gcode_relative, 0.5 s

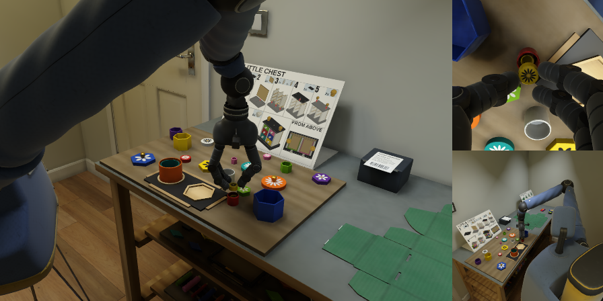R 622 -124 75, 0 1 -100, -91 42 0, 17, tips 0 -21 176, 15 20 178, -15 17 177. Base. Camera 300 -876 545, 33 84 -42, 93 -36 2

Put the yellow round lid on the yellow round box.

G91 G1 X-1.5 Y-4.2 Z-13.9 A0.0 B0.0 C0.0 S14.6
